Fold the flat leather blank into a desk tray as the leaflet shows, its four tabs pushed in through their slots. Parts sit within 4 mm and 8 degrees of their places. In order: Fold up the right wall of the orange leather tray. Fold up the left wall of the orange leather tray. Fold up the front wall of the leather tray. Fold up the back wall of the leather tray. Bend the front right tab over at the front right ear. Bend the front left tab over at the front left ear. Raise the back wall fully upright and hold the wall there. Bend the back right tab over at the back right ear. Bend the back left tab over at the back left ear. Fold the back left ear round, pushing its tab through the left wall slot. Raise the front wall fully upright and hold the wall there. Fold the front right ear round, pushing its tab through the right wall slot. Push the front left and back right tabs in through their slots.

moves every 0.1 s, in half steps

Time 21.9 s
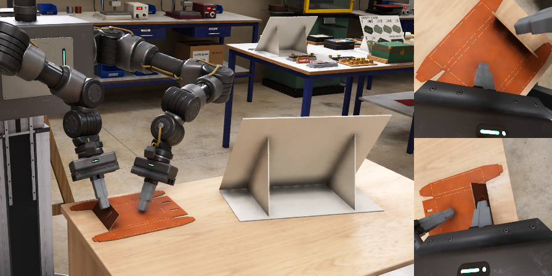C519 R443657563532586461413510451000e388559555 L465664576475586456414501551000e511597660

R484454485496492506500 L500516500
R500460491498474501500 L500498500
R514468498498454501500 L505480502503494501500
R529484506498434501500 L519464507502480499500
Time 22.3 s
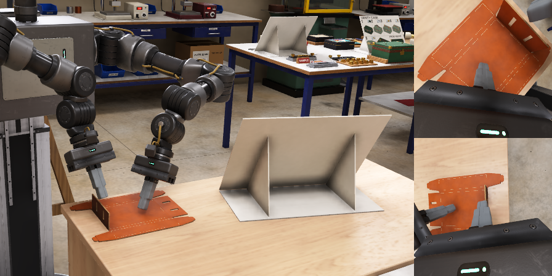C519 R443649562538586466426506433000e382553552 L465662576475586456413500548000e511596660

R542492514496418502500 L536462516502462499500
R546500519496408500500e447518452 L554476526500440500500
R548504518496402500500e455522459 L570492532500424500500
R546504519496402500500e466520469 L580502536500416500500
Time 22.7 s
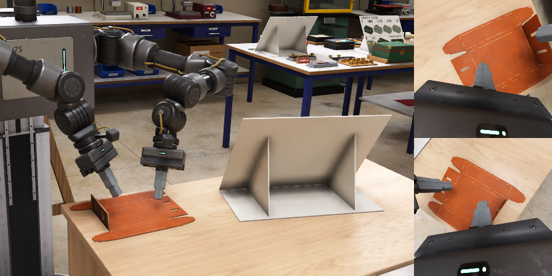C519 R451648564550586488471503404000e373555544 L475657580492587451401500515000e514593665

R543504518496402500500e484518483 L583504537500412500500
R539506517497408499500 L576506536500418500500e500480496
R534512515497418499500 L563508533500430500500e498466486
R524534513498438501500 L543520522502452499500e496478482
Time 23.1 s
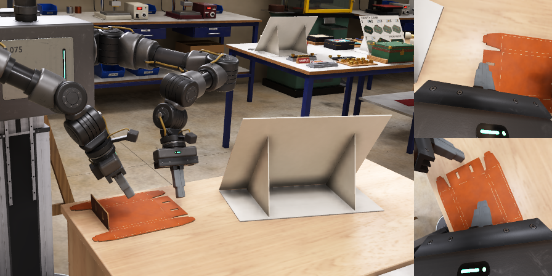C519 R459650568547586519537500407000e372559542 L491659587520587454409499458000e515590666

R518554510498458501500 L526530512501472497500e496500486
R509564505500478500500 L510532507
R503560501 L503526503500496500500
R497546499 L498516501
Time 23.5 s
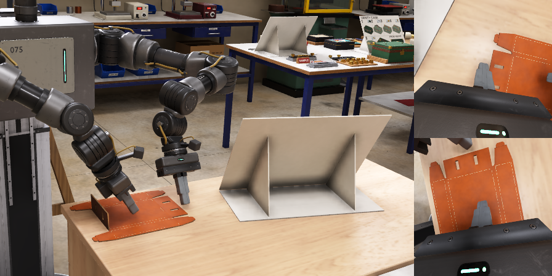C519 R461662569543587525550500413000e377567544 L493664588524587456413500451000e514591664

R498530501 L498510501
R500516500
R500512500
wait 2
R500516500 L495504498
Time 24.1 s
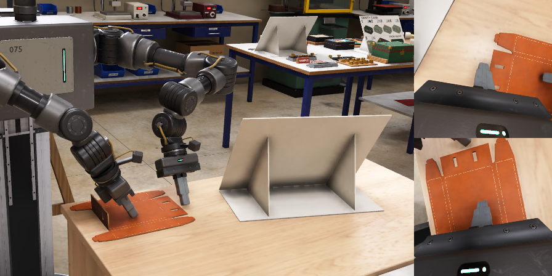C519 R461664569544586525550500413000e377570543 L493664588525586456413500450000e514591665

R500518500 L489502496
L486502493
L490502492
L494502492
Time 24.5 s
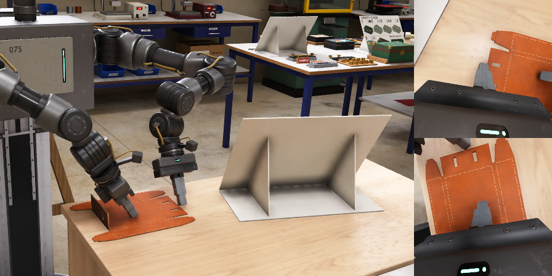C519 R461664569545586525550499413000e377570543 L491664588525586456413500450000e513591663

L494500492
L492498493
L492494493
L492488493e500486496
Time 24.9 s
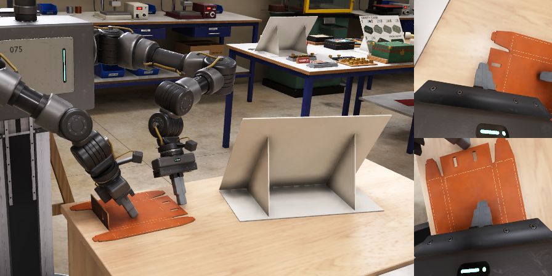C519 R461664569544586525550500413000e377570543 L491664588526587457413501450000e513591662

L491484491e498476492
L490482492e498472492
L489480490e498468490
L486478489e497468488
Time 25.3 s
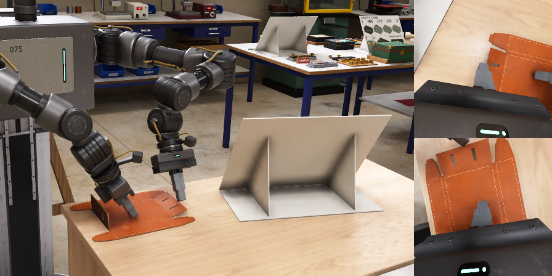C519 R461664569544586525550500413000e377570543 L490661588526587457413501450000e513586660

L485478487e494468483
L480478485e493468481
L479482483e491470480
L473486479
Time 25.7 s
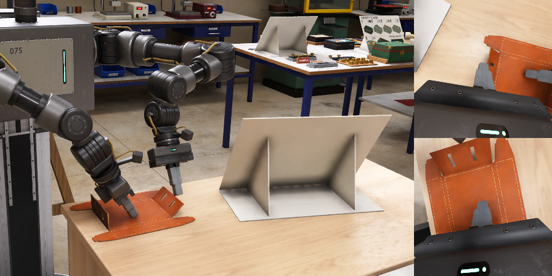C519 R461664569544586525550500413000e377570543 L488656586525587457413501450000e511579657

L470496478e485482467
L464502475496502506500e487492473
L461508474494502511500
L465514476493500514500
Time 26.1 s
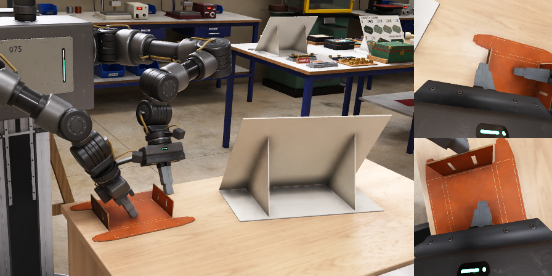C519 R461664569545586525549499413000e377570543 L481655582523586455413497451000e509577652

L468520477491500515500
L471526480491500515500
L476530482493500514500
L483532488495500509500
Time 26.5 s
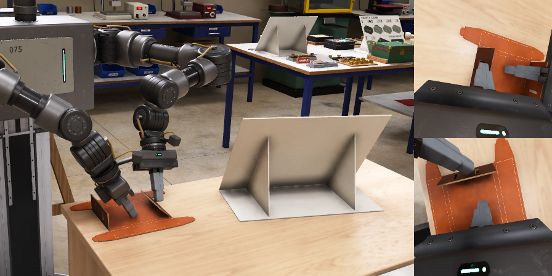C519 R461664569545586525549500413000e377570543 L475659579515586451414486451000e509583652

L490530492
L496526495
L498518496
L501512497
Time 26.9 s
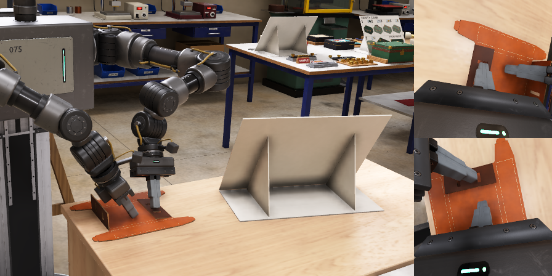C519 R461664569545586525549499413000e377570543 L473663578514585449414485451000e509586652

hold
hold
L504496500503502501500
L510480502505502497500
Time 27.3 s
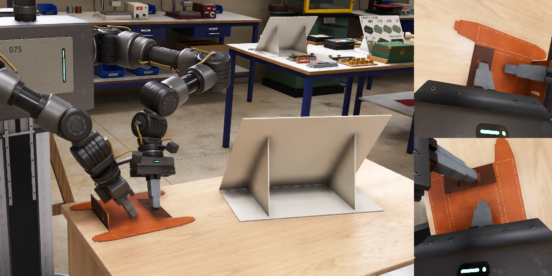C519 R461664569545586525549499413000e377570543 L473663578514585450414485451000e509586652

L522464510507500492500
L531458514508500488500
L527456516507502490500
L517454512502508495500
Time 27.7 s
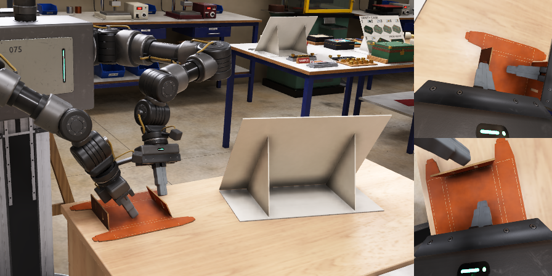C519 R461664569545586525550500413000e377570543 L478653581518586453413493452000e509579652

L495458513500526500500
L475470518501546502500e522482547
L450486525501568502500
L434496528501582502500
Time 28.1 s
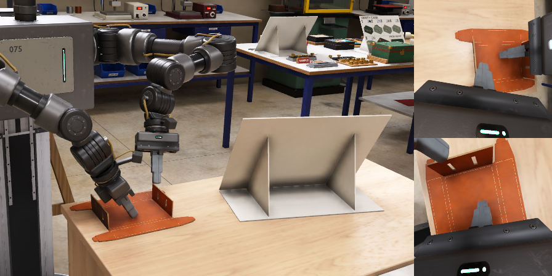C519 R461664569545586525550500413000e377570543 L471648585502587450402493484000e513575660

L423504533502592504500
L419504535502596504500
L416504538500598504500
L419504539500598504500
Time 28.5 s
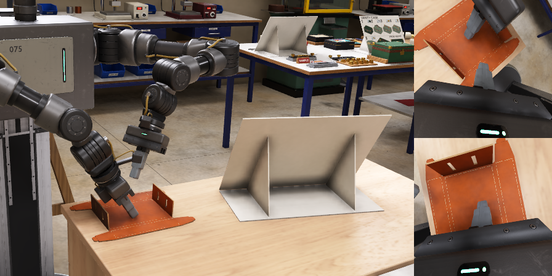C519 R461664569544586525550500413000e377570543 L455648593470587460412491547000e515579667

L427508538502592504500e493500479
L436514534502582504500e489500467
L451532527502562504500e489508466
L469552519501542502500e489528472
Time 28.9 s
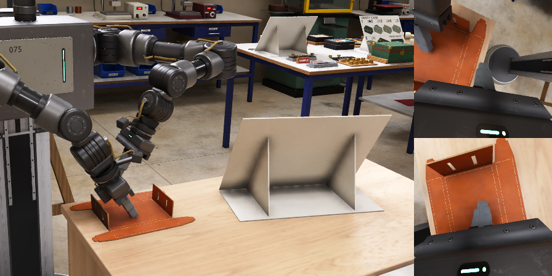C519 R461664569545586525550500413000e377570543 L444652600454586480445490583000e514580662

L486564508501522502500
L496564502
L502548499
L502532499
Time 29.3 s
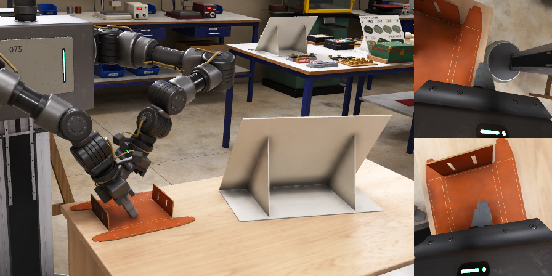C519 R461664569544586525550500413000e377570543 L442663601452586483451489587000e512587660

L502518499
L503510497
hold
hold
L506504493
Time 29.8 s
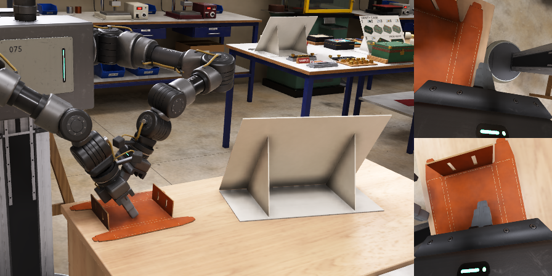C519 R461664569545586525550499413000e377570543 L442664601452586483451489587000e512588660

L508502488
L510502484
L509502485
L508502488
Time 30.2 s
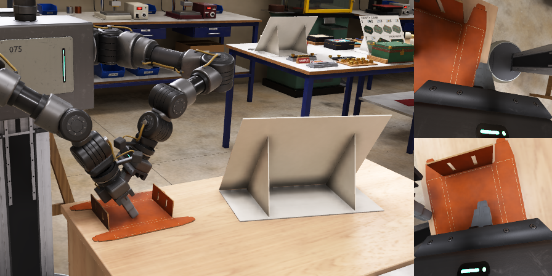C519 R461664569545586525550499413000e377570543 L443664599452586483451489586000e512588659

L507500490
L507498490
L507494490
L507488490
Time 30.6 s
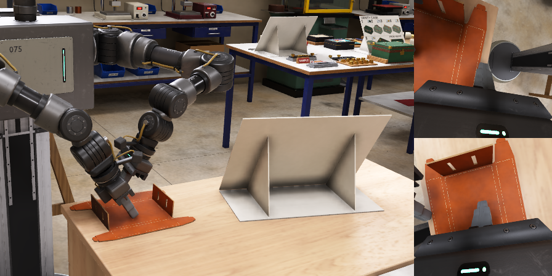C519 R461664569545586525549499413000e377570543 L444664598452586484451488587000e512588658

L507484490
L506480489
L507478486
L510476482
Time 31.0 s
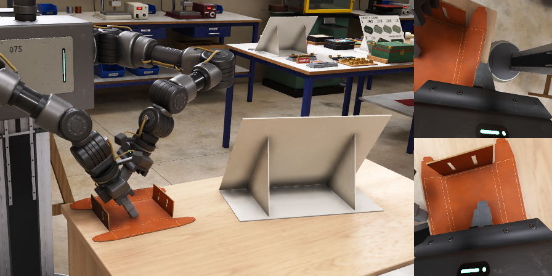C519 R461664569545586525549499413000e377570543 L444661598452586484451488586000e512586658

L511474482
L511474477
L514478474
L515482471
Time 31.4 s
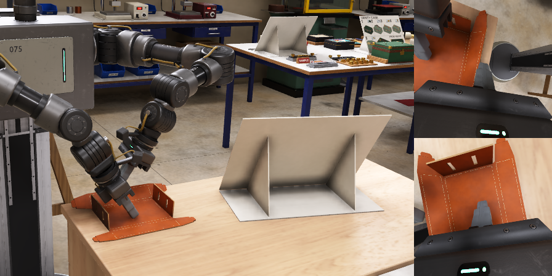C519 R461664568545586524549499413000e377570543 L446656595452586484451488587000e511583657

L518488467
L520496467
L520502467
L513504476
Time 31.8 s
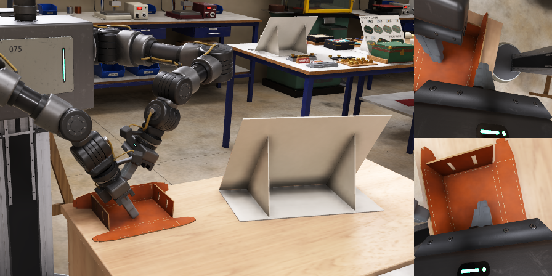C519 R461664568545586524549499413000e377570543 L448654590451586484451489587000e510581655

L508502488
L501490497
L500480504496500500540
L509476516484498503540
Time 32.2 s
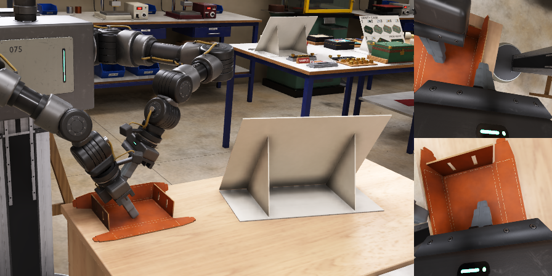C519 R461664568545586525549499413000e377570543 L448651590452586482451491587000e511580655

L521480528473498504540
L532490536478498504540
L537494532490500502540e521496561
L526498519498500501530
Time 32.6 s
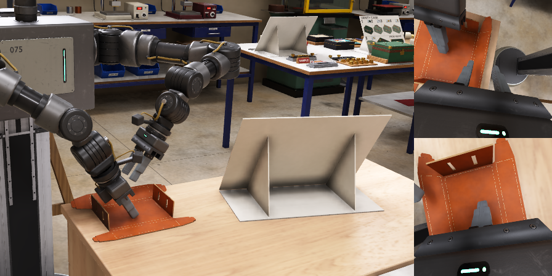C519 R461664568545586524549499413000e377570543 L453649596450582471450500587042e516581670

L514498507
L505500502
hold
hold
hold
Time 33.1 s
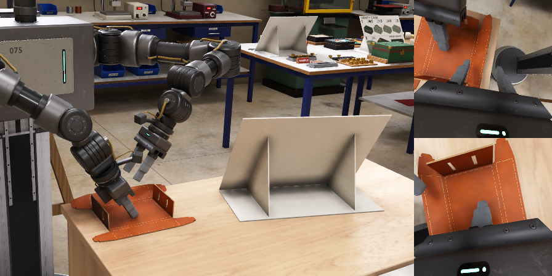C519 R461664568545586525549499413000e377570543 L455649597450582471450500587058e517580672

hold
L502502499
L504504498
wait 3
L504518498
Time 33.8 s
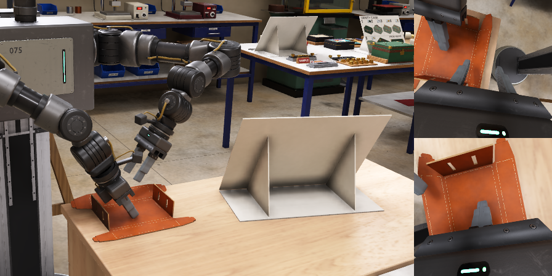C519 R461664568545586525549499413000e377570543 L455649597450582471450500587058e517581672

L505534497
L508552494
L508556494501502502493
L507552492
